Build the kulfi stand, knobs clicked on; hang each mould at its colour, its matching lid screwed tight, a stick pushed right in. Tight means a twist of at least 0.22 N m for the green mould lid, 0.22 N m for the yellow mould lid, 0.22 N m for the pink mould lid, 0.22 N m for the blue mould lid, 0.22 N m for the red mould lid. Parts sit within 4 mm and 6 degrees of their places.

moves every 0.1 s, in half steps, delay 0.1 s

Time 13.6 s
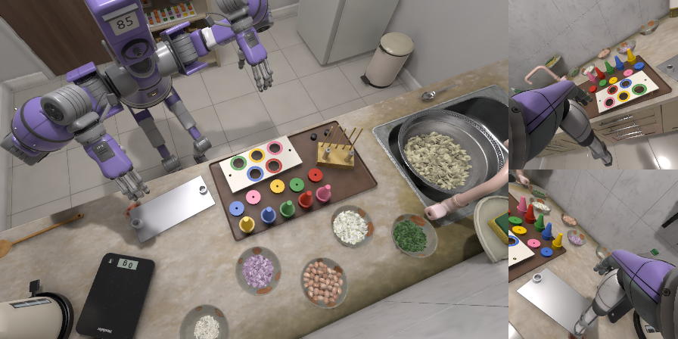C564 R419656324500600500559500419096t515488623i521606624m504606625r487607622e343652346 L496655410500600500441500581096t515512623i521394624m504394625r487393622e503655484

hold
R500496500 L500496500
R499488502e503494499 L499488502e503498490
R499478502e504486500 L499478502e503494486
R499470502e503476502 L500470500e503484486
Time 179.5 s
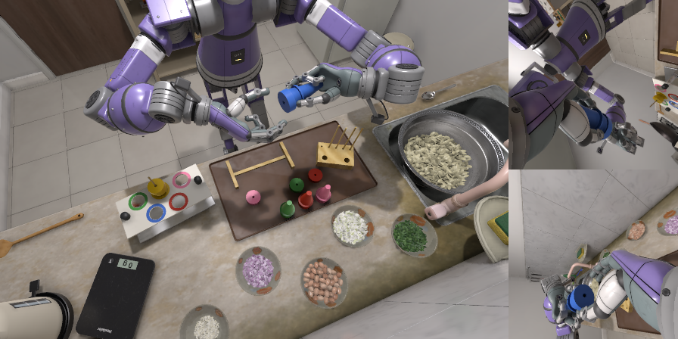C564 R509614344587499549544547423062t515508624i524585626m506585626r490541566e398642368 L523614352410499456543476413032t515478624i524432625m508430625r490457555e587638415

B497524500
B496527500
B496525500
B497519500
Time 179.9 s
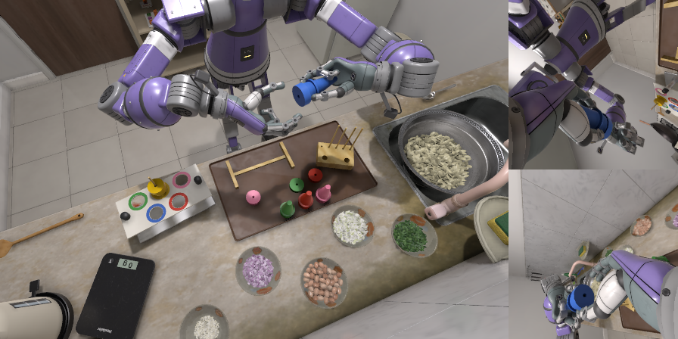C564 R519614349587500549544547423062t515508624i524585626m506585626r490541566e406642372 L532614357410499456543476413032t516478624i524432625m508430625r490457555e595638419

B499510500
hold
hold
hold
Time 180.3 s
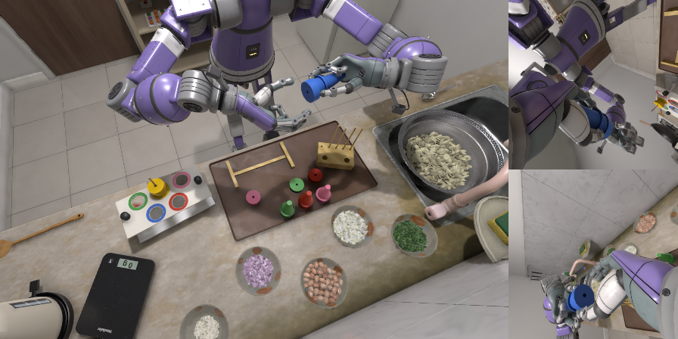C564 R522614351587500549544547423062t515508624i524585626m506585626r490541566e411642375 L536614359410499456543476413032t516478624i524432625m508430625r490457555e600638422

hold
hold
hold
hold
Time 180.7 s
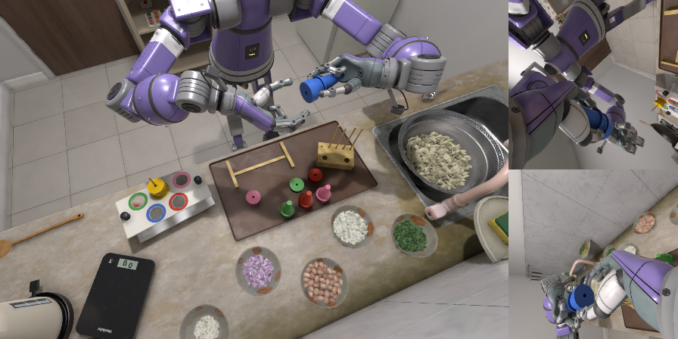C564 R522614351587500549544547423062t515508624i524585626m506585626r490541566e410642375 L535614359410499456543476413032t516478624i524432625m508430625r490457555e599638422

hold
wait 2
Ri499501500m500499499
Rt500495501i497507501m499485494
Rt500488501i494514500m499466477
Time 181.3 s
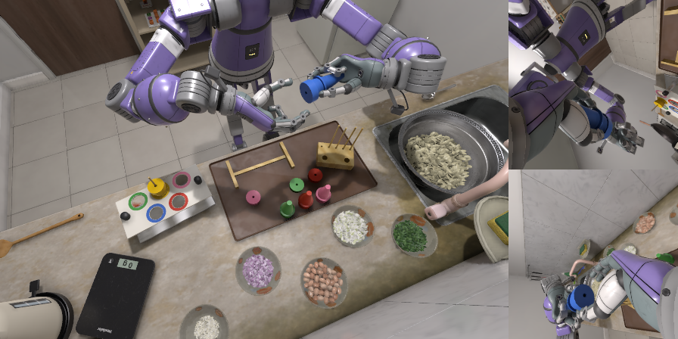C564 R522614351587500549544547423062t515508624i523586626m506584625r490541566e410642375 L535614359410499456543476413032t516478624i524432625m508430625r490457555e599638422

Rt501483499i494517498m500463460
Rt500486498i494512497m500477458
Ri498506498m500494476
Rt500496499i498502499m501499491
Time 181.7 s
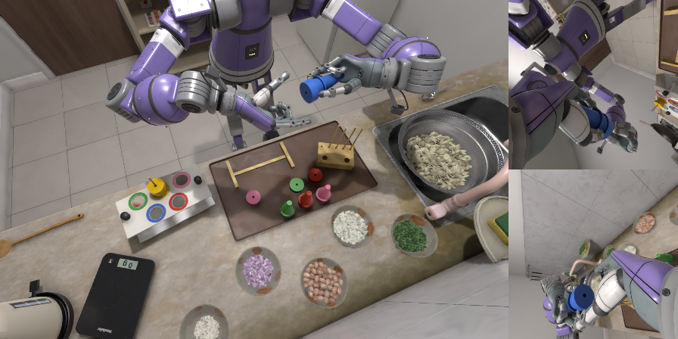C564 R522614351587500549544547423069t515490624i516604624m506544580r490541566e410642375 L535614359410499456543476413032t516478624i524432625m508430625r490457555e599638422

Rm501499496
hold
hold
R505504503496498500500t500505502i500488502 L505500499495498497500
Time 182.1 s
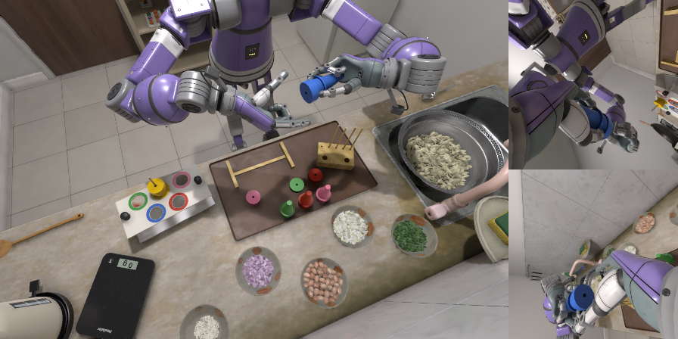C564 R522614351587500549544547423072t515488623i515605624m507544574r490541566e410642375 L535614359410499456543476413032t516478624i524432625m508430625r490457555e599638422

R511512504490494501500t500511502i500483499 L515500497491496492500t507459483
R520522509484488504500t500512501i500484495 L528498495483494486500
R528530511478484506500t500511500i500488487 L539498492475492479500
R537538516467482509500i501488485 L550498489468490472500
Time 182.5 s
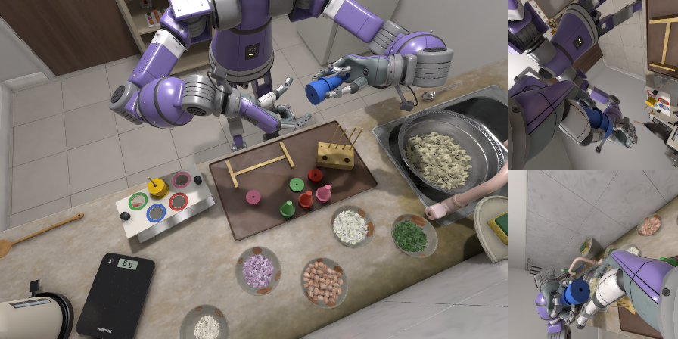C564 R525618352584506554548540422052t515498625i515586621m507543574r490541566e413643374 L540614358412502453543464417032t519478624i524431625m508431625r490457555e601636423

R544546520461480512500i501489489 L557498489462488469500
R546546524459482516500t500501497i502490495 L559498490459488467500t502459483m497519492
R546546524460486518500t500505493i501491499 L559500490461488468500
R546544524458490522500t501511485i502489500 L559498490459488467500
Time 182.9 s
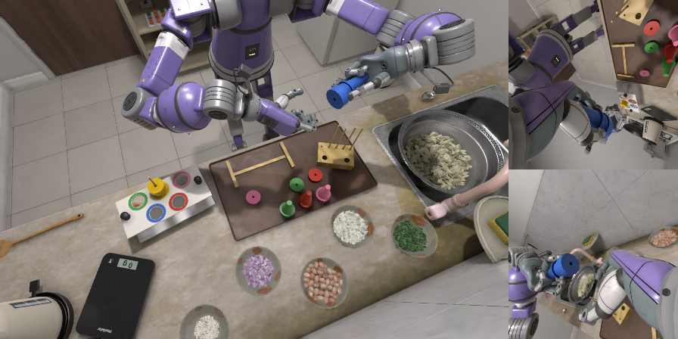C564 R534629357574530560555523420038t515504624i517572608m507543574r490541566e421646370 L552614355417507445537433436032t519478624i524431625m506431625r490457555e605630427

R545546526458494524500t501511484i501495500 L560498488459486467500
R545546526461498528500t500510489i500495500 L560498488461486468500t501460484
R545546526464502530500t501509495i500498500 L557500489462488469500
R544544528465504533500t501510499 L549500491466490471500
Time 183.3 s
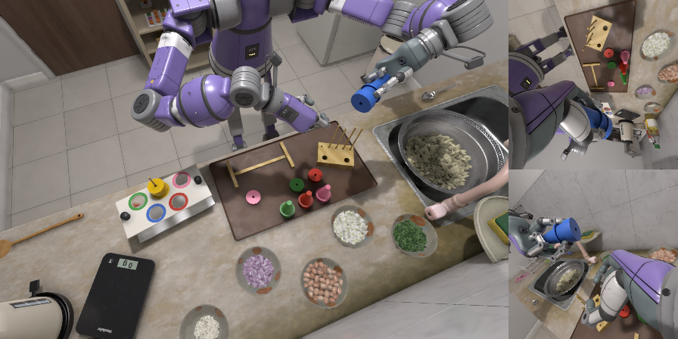C564 R543640362563561549556509418020t516518607i518564608m507543574r490541566e430643366 L565614352425508435523410463032t518478624i523431625m505431625r490457555e610628434

R544542528468506535500t501510499 L542500492470490476500
R545542526469510538500t500505499i500498499 L531500495478492483500
R545542526471512539500t500506497i501491496m500500498r500500498 L521500496487494490500
R543542525472512541500t501501500i499500500m499500500r500499500e602454494 L510500499t501460484
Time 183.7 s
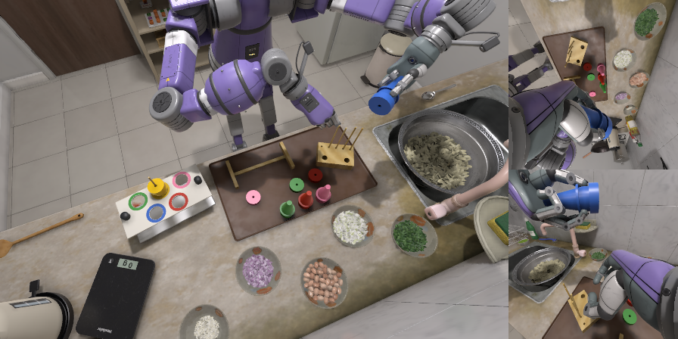C564 R552650367545585529550503413009t517529606i518562607m507543574r490541566e445637362 L573614350430506429510402483032t518478624i523431625m505431625r490457555e613628440

R542542524474510541500t501501500i500499500e604454504 L503500499498500499500
R543542522474510541500t500501501i499505502r500500501
R541540521477510540500t500501501m500500501
R536536521479508536500
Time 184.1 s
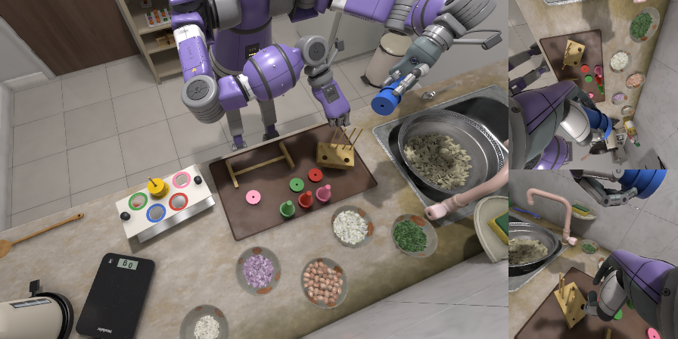C564 R560660371518598509542500409006t518531606i518561607m506543574r490540566e468628363 L574614350430505429509402484032t516478624i523431625m505431625r490457555e613628441

R529528517483506529500
R519520511488504521500e553480524
R511514509493502512500e533478514 L497500501t501460484
R505504503495500504500
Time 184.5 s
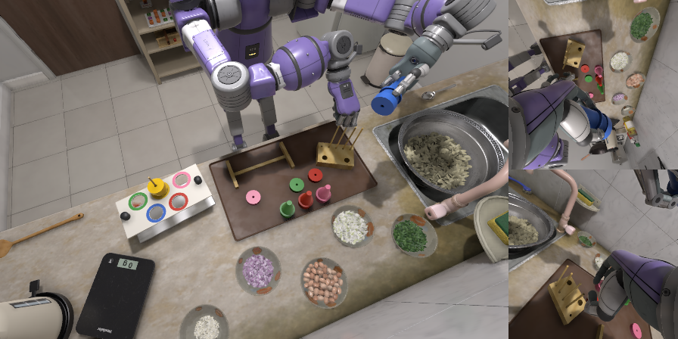C564 R565666374499600497538498408006t518531607i518563608m506543575r490540566e485624369 L574614350430505428509402484032t516478624i523431625m505431625r490457555e613628441

R502502501
R500498500500500500500
hold
R500502500
R500506500e498496499
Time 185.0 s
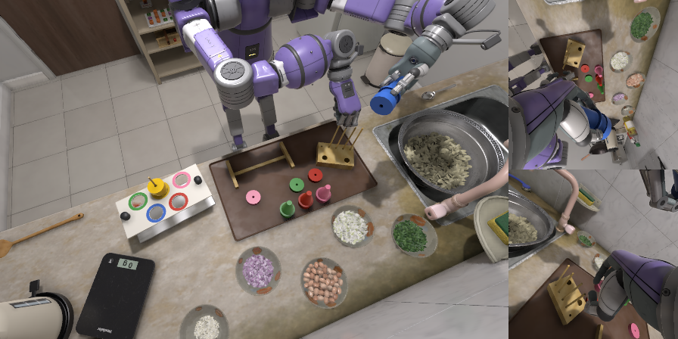C564 R566666374498600496538497408006t518531607i518563608m506543575r490540566e487622370 L574614350430505429509402484032t514477624i523431625m505430625r490457555e613628441

R498512499e498492499
R498522499e498502499
R499532497
R499540497502500501500
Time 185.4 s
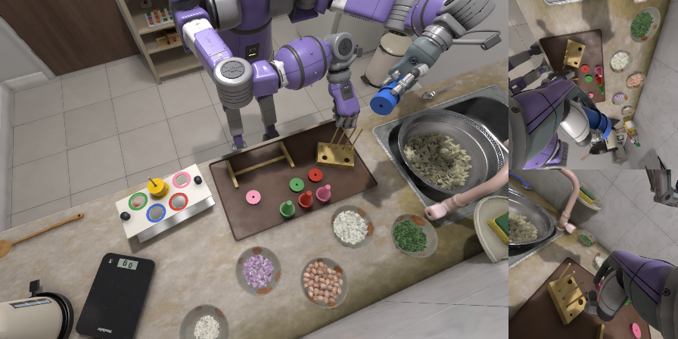C564 R565669374497600496538497408006t518531607i518563608m506543575r490540566e487621369 L574614350430505429509402484032t513477624i523431625m505430625r490457555e613628441

R499544497t500503500i500497500
R498540499t500505500i501495500
R498532499
R498518499i501495500
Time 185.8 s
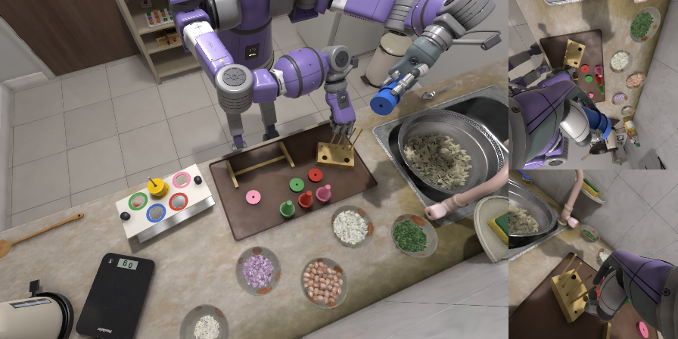C564 R565677373497600497538498408003t518534607i518560608m506543574r490540566e487627369 L574614350430505428509402484032t513477624i523431625m505430625r490457555e613628441

R500508500i500495500
Rt500501500i500495500
Rt500502500i501495500
Rt500498500i500499500
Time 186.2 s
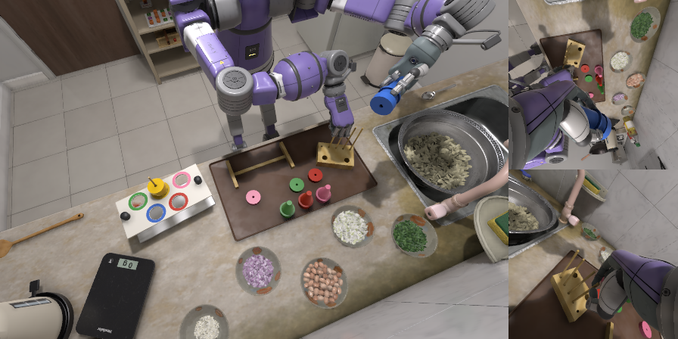C564 R565680373497600497538498408000t518536607i519555608m506543574r490540566e486628369 L574614350430505429509402484032t513477624i523431625m505430625r490457555e613628441

Rt500501498i500498498m500500499
Rt500504497i500496497m500500497r500500497
Rt501505497i501496497
Rt501506498i501495498m500500497r500500497
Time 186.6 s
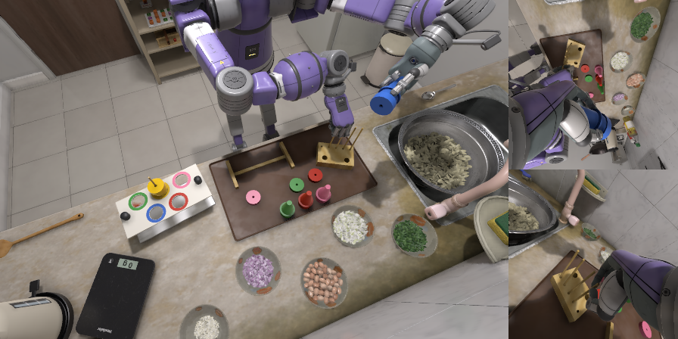C564 R565680373497600497538498408000t518536606i519553607m506543573r490540565e486628369 L574614350430505429509402484032t513477624i523431625m505430625r490457555e613628441

Rm500500497r500500497
R500498500m500500497 Lt505461484m501521491
R500492500i501495497m500500497r500500497
R500482500t501506497i501494497m500500497r500501497
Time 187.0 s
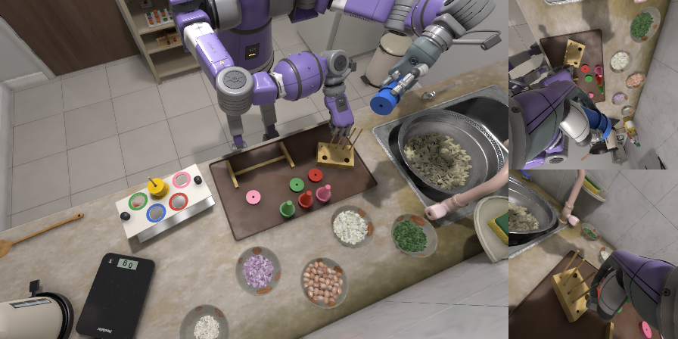C564 R565680373497600497538498408000t518537606i519553608m506543569r490540561e486628369 L574614350430505429509402484032t514477624i523431625m505430625r490457555e613628441

R500466500m500500497
R497454501504500498500e495472497
R489444496510504494500m500500497r500501498e478472490
R481440489519508490500e463480484
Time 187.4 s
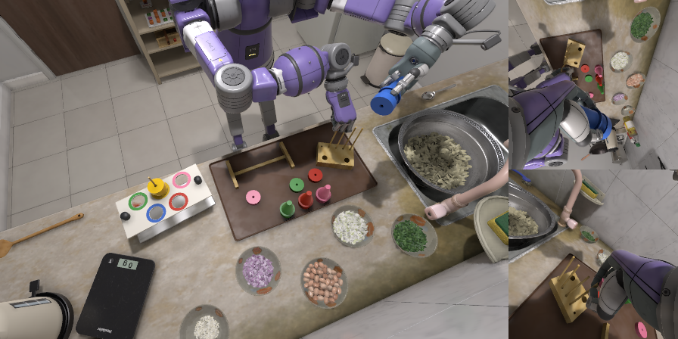C564 R565673373498600497538498408000t518537606i519552608m506543566r490541558e486625369 L574614350430505429509402484032t514477624i524431625m507430625r490457555e613628441

R470442480531510483500e442496476
R459446474538512478500m500501499r499501499e425506471
R452450470543516477500
R452452470547518478500
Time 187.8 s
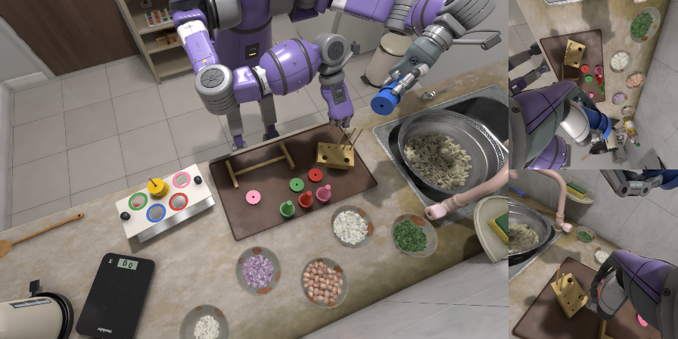C564 R559661370510598518532513406000t518537606i519552608m506544563r490542556e474623364 L574614350430505428509402484032t514477624i524431625m507430625r490457555e613628441

R452450470547518478500 Lt506461484
R451454472548518481500
R448452470549520482500 L498502503498502499500
R450452471548522484500 L493500508496504495500
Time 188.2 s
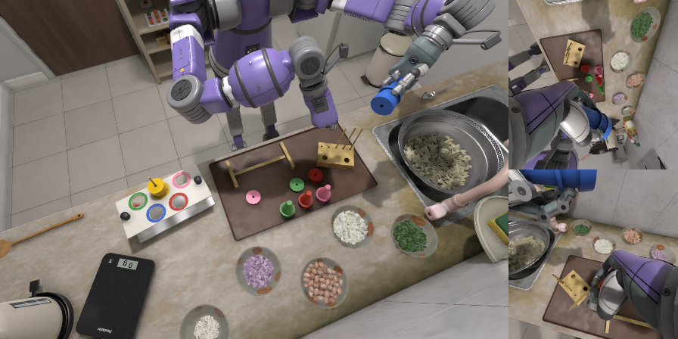C564 R550649365530583547524541412000t518537606i519552608m506544563r489543556e458627361 L574614350430505429509402484032t515477624i524431625m507430625r490457555e613628441

R451454472546524487500 L488500516491506492500
R451454472547526490500 L485500526485510489500
R450454474547528490500 L480500535483514486500
R451454477544530491500 L475500539479516484500
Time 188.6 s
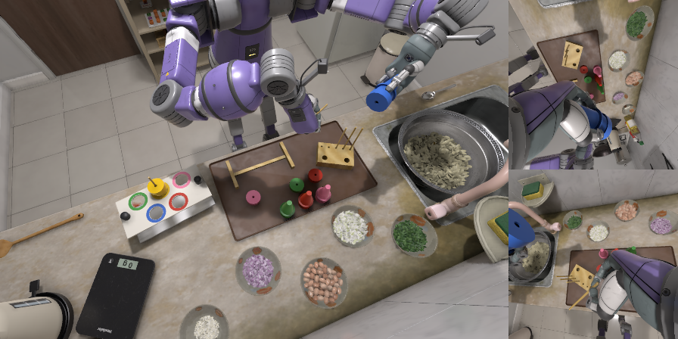C564 R539638360548558566515568428000t518537606i519552608m506544563r489543556e447630361 L572614354427504432503400491032t515477624i524431625m507430625r490457555e614629444

R449454476543532493500e453496505 L473500540478518483500
R450454478542532494500 L473500540479518481500
R450452478541536493500 L474500541479518481500
R452454479539536492500 L473502540478516483500
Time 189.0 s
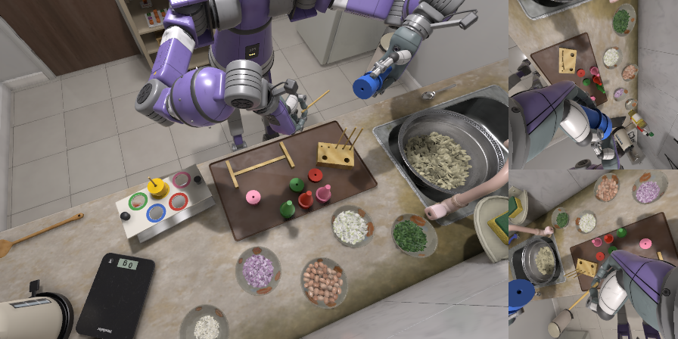C564 R529627355567533567506587452000t518537606i519552608m506544563r489543556e438630362 L566614363420504440490401507032t515477624i524431625m507430625r490457555e616631451

R455456481534534492500 L473498535478516485500
R462464485528528495500 L476498526485514487500
R474474490521520496500 L477500512489508491500
R483484493512514495500 L479500504493504496500
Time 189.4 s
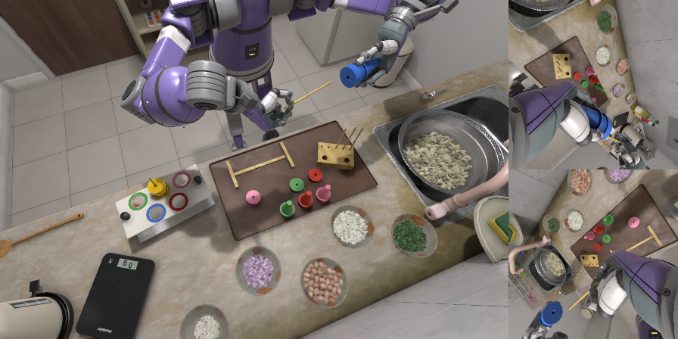C564 R520617350584513553501597475000t518537606i519552608m506544563r489543556e428630364 L560614370414506449479405523032t515477624i524431625m507430625r490457555e618631457

R492494498505506499500 L487500499
R498498499 L496500500500502500500
hold
hold
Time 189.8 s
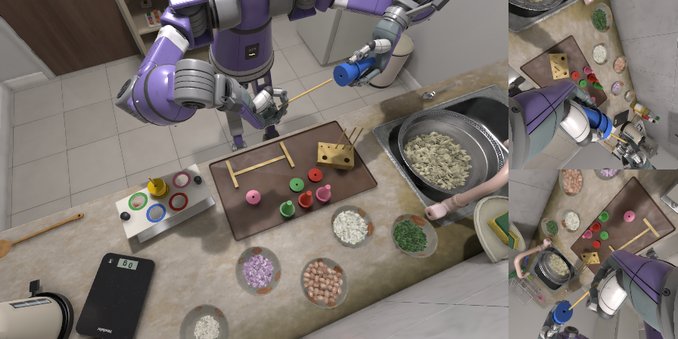C564 R518614349587509549501598481000t518537606i519552608m506544563r489543556e426630365 L557614371413506451478406527032t515477624i524431625m507430625r490457555e617632456

R500500500501502498500 L498498496502502497500
R499500502502504497500 L494496494504502493500
R500502500502506497500 L492496493503502495500
R500500500500506496500 L491498492502502497500
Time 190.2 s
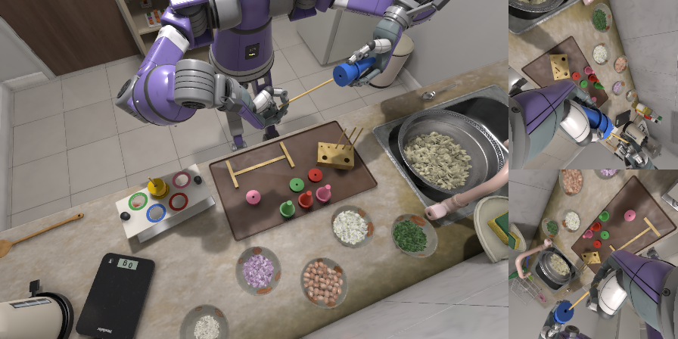C564 R518614349588507547502598482000t518537606i519552608m506544563r489543556e425630365 L556614370413509452476406526032t515477624i524431625m507430625r490457555e617631454

L489500491
L488500493
L488500493
L488500493
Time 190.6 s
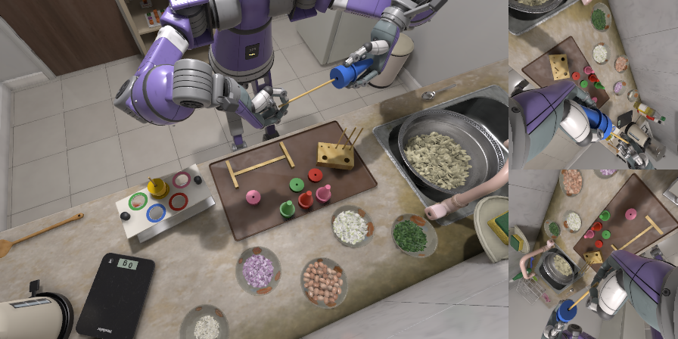C564 R518614349589505545503598482000t518537606i519552608m506544563r489543556e424631366 L554614369412511453475406525032t515477624i524431625m507430625r490457555e616631450

L493500496
L497500498
hold
hold
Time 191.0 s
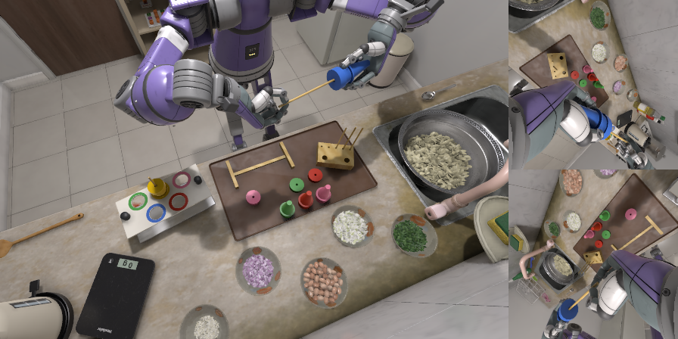C564 R518614349589505545503598482000t518537606i519552608m506544563r489543556e424631366 L552614368412511453475406525032t515477624i524431625m507430625r490457555e616631449

Rt501508496i501492495 Lt506460484
R502500501t502515492i503486490m500500501r501499501
Rt504521486i505481484
R503500502t504522486
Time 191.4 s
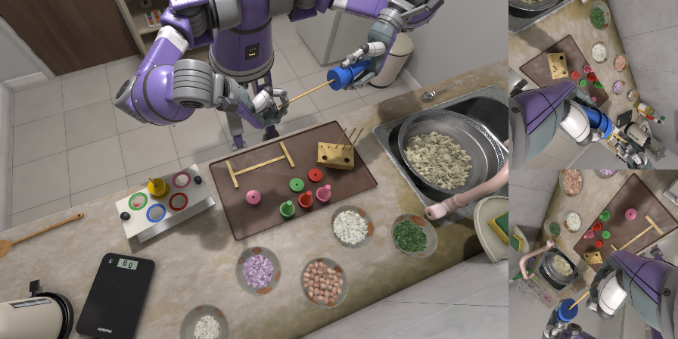C564 R518614349589505545503598482000t518538606i519552608m506544563r490542556e424631366 L552614368412511453475406525032t516477624i524431625m507430625r490457555e616631449

R503500502i505480484m500501500r500501500
R505500503m500501499
hold
R504500505
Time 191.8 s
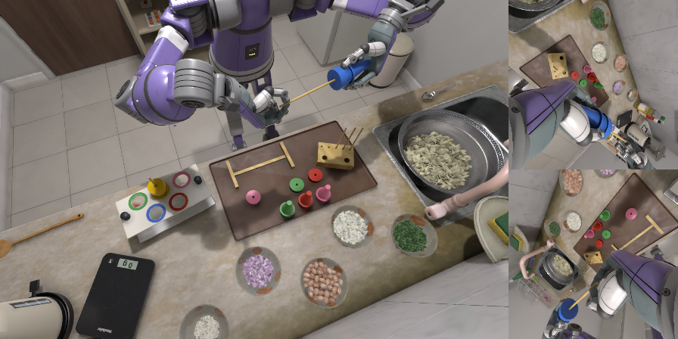C564 R519614350589506545503598482000t518538606i519552608m506545563r490543556e424631366 L553614368413511453475406525032t516477624i524431625m507430625r490457555e616631449

R506500506
R507500504
R509500505
R509500505
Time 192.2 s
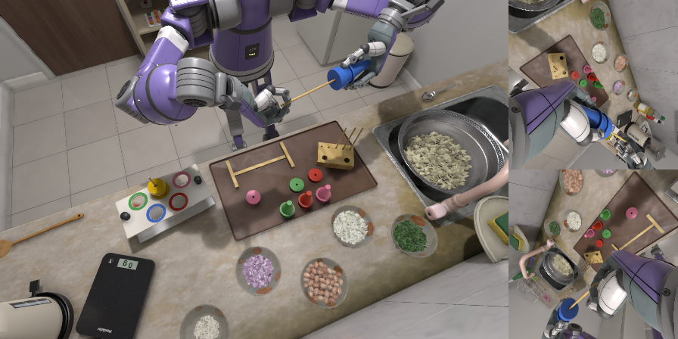C564 R520614350589506545503598482000t518538606i519552608m506545563r490543556e425631366 L553614368413511453475406525032t516477624i524431625m507430625r490457555e616631449

R507500504
hold
R503500502
Lt503460484m499520492
hold
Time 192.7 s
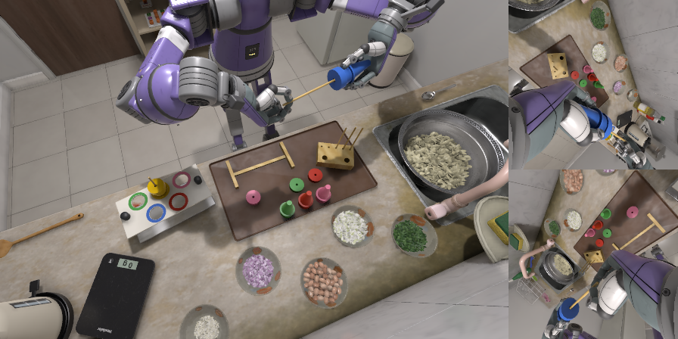C564 R521614351589506545503598482000t518538606i519552608m506545563r490543556e425631365 L553614368413511453475406525032t516477624i524431625m507430625r490457555e616631449

L497500498
L486500492
L474500485
L467500481
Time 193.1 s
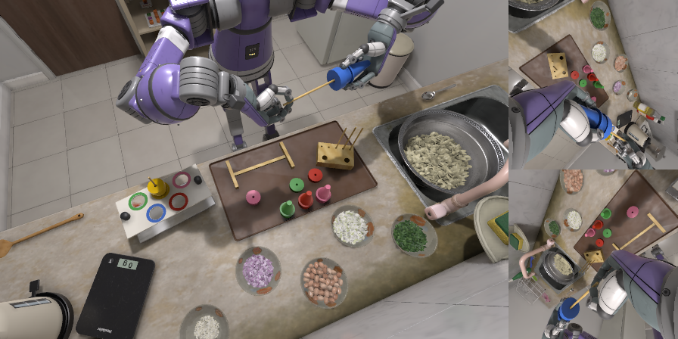C564 R521614351589506545503598482000t518538606i519552608m506545563r490543556e425631365 L552614367413511453475406525032t515477624i524431625m506430625r490457555e615631448

L467500481
L466498483
L466498483
L467500481
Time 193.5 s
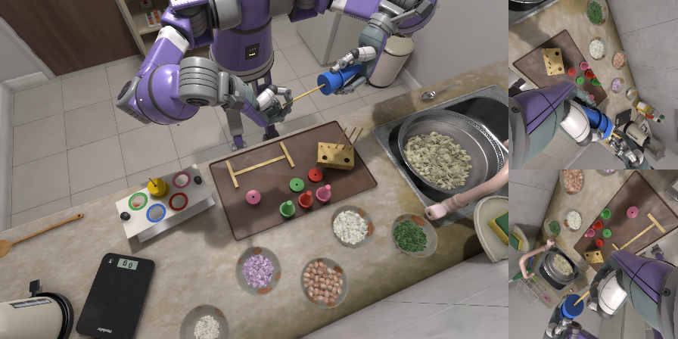C564 R521615351589506545503598482000t518538606i519552608m506545563r490543556e425631365 L546613364413511453475406525032t515477624i524431625m506430625r490457555e613631442

L467500481e488490472
L467500481
L469500482500500500500
L471500483
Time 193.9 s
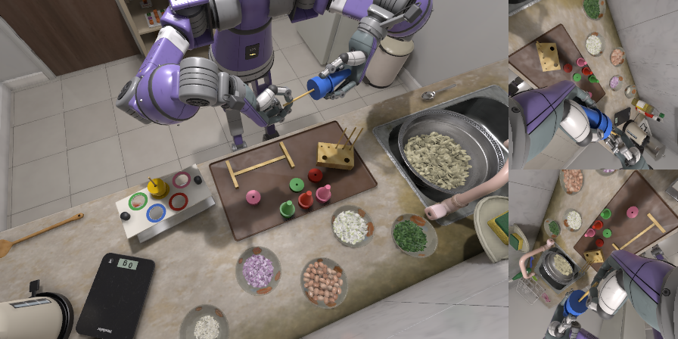C564 R521615351589506545503598482000t518538606i519552608m506545563r490543556e425631365 L539614360412511453475406525032t515477624i524431625m506430625r490457555e611629436

L474500485
L477500487
L480500491
L487500495
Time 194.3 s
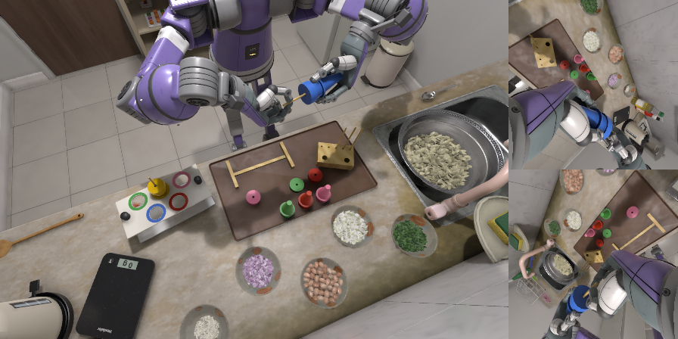C564 R521615351589506545503598482000t518538606i519552608m506545563r490543556e425631365 L534614357412511453475406525032t515477624i524431625m506430625r490457555e608629432

hold
hold
Rt503518489i504482487r500500499
Rt503516494i503484494m500499504
Rt503497511i498505513m499498524r500499501
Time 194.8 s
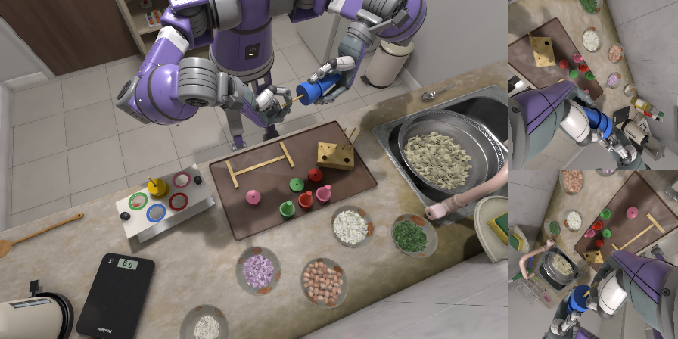C564 R520615350589506545503598482000t518538606i519552608m506545563r490543556e425631365 L533614357413511453475406525032t515477624i524431625m506430625r490457555e608629431

Rt499474519i500533519m498521552r500498505
Rt495457516i504546514m499554555r500500506
Rt498459506i505541502m499555535r500500507
Rt499476499i505523496m502536510r500499505
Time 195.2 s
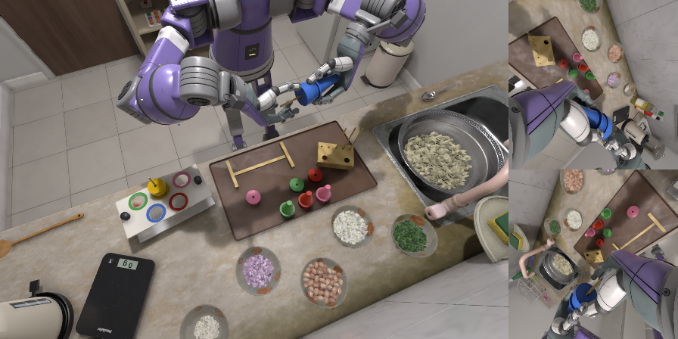C564 R521615351589506545503598482062t516507626i520590628m505577622r490542561e425631365 L532614356412511453475406525032t515477624i524431625m506430625r490457555e608629430

Rt499487498m502517500r500498504
Rm501510500
hold
Rt500505501i501501500m500497500
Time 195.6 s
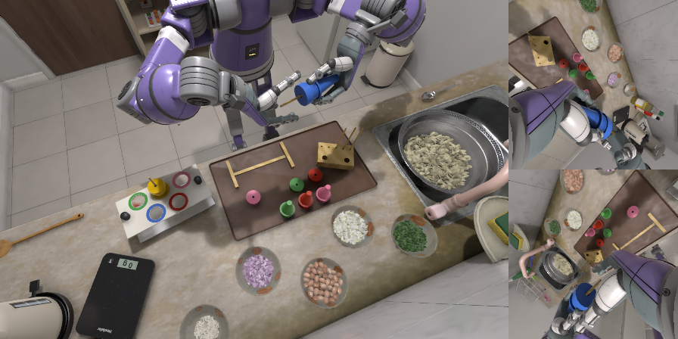C564 R521614351589506545503598482096t515489623i523601626m506605625r490540566e425631365 L532614356412511453475406525032t515477624i524431625m506430625r490457555e608629430

Rt500511501i501495500m500489500
R503500502t500515501i501491500m500489500
R505500503501498498500t500512500i500491499m500488500
R506500501t500511500i500492499m500488500
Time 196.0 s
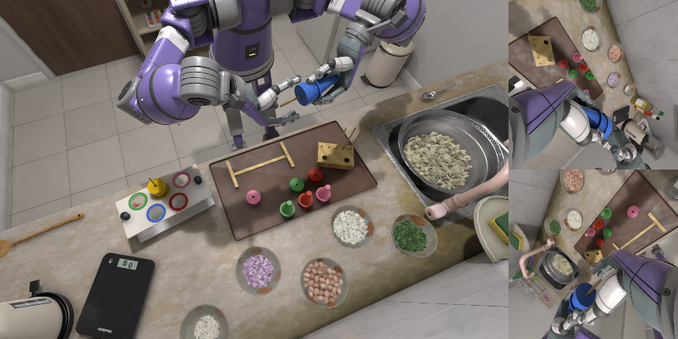C564 R521614351589505545503598482077t515502625i524593626m506595625r490540566e426631365 L532614356412511453475406525032t515477624i524431625m506430625r490457555e608629430

R504500500t500505500i500492500m500495500
R503500502501498498500t500504500i500495500m500495500
R505500503t500503500i500499500m500499500
R506500501501498498500t500512499i499496500m500494499r500500498
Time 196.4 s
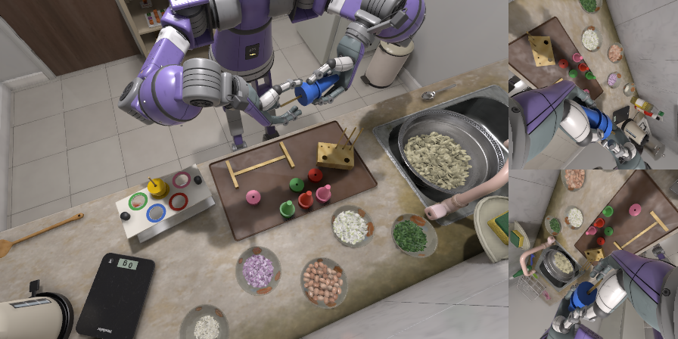C564 R522614351588504547505598483061t515509625i524585626m506586626r490540566e426632365 L533614356412511453475406525032t515477624i524431625m506430625r490457555e608629430

R506500501t500502500i500499500m500498500r500500501
R503502502501498498500t500497500i500499500r500500501
R503502502r500500501
R503500502m500501500
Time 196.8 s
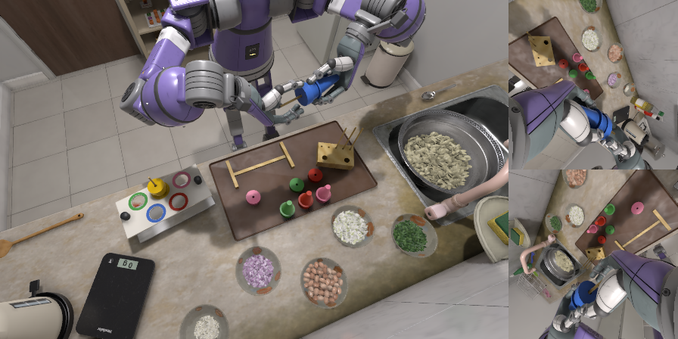C564 R523615352588503548506598483056t515512624i524584626m506583625r490540566e427632365 L533614356412511453475406525032t515477624i524431625m506430625r490457555e608629430

R506500501501500498500
R506500501501498498500
R503500502
R503500502501498498500t500502500i500498500m500498500
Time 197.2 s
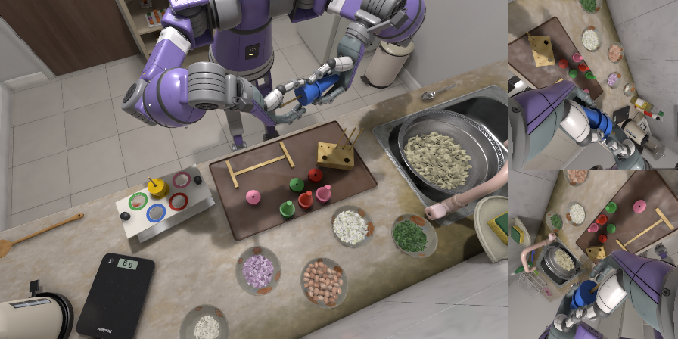C564 R525614352587502549507598484059t515510624i524584626m506584625r490540566e428633365 L533614356412511453475406525032t515477624i524431625m506430625r490457555e608629430

R503500502t500505500i500495500m500495500
R503500502m500495500
R503500502t500505500i500495500m500495500
Rt500499500i500495500m500495500
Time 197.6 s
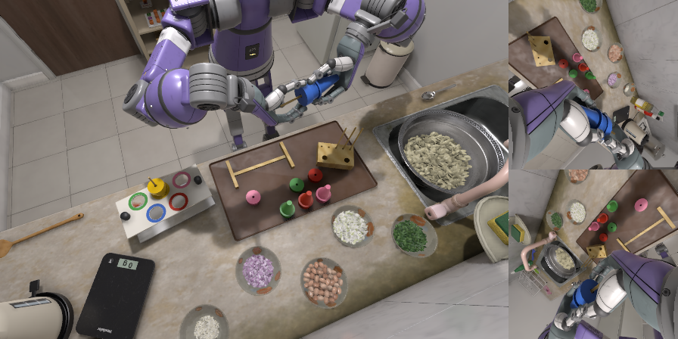C564 R525614353587501549508598484050t515514624i524579626m506579625r490540566e429633364 L533614356412511453475406525032t515477624i524431625m506430625r490457555e608629430

Ri500495500m500495500
Ri500495500m500495500
Ri500494500m500495500
Rt500504500i500498500m500498500
Rt501517498i499493499m500493498r500500498
Rt502529494i499488497m500488496r500500497
